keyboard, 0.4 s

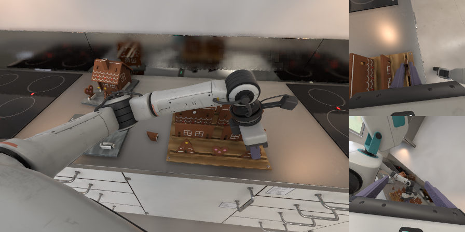R 286 41 -36, -68 7 73, 67 -35 66, 128. L 256 405 249, 44 90 -5, -9 -1 -100, 17. Base. Head 25 44. Camera 454, 0 70 71, 100 0 0

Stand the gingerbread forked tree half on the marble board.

L> x14
